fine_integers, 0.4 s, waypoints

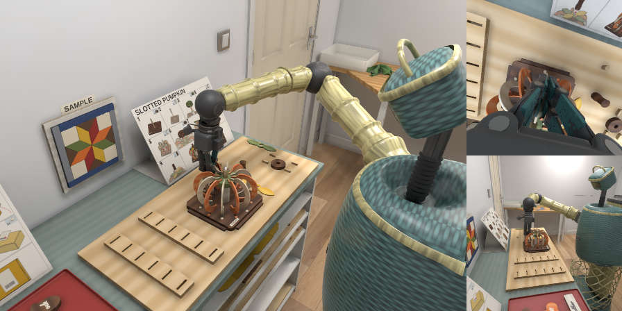R 646 -13 137, 6 0 -100, 0 -100 0, 3. Camera 37 721 803, 48 -69 -54, -82 -58 2
64624,-1295,13732,-31380,29,-1005,324

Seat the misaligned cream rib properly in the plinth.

65623,-1318,14532,-31344,26,1066,26
